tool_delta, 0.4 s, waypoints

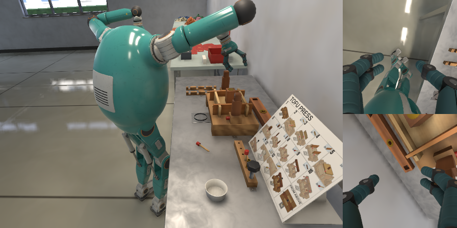R 357 394 1175, 47 87 -13, -70 46 54, 73, tips 0 -46 146, 12 45 147, -12 45 147. L -236 350 1554, 0 100 0, 100 0 4, 56, tips 0 37 146, 12 -36 147, -12 -36 146. Base. Camera 1418, -2 51 86, 100 5 0

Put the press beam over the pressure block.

R504486532490511579501t500499500i500500500m500500500 L500500500500500500501t500501500i500500500m500500500 B500500500
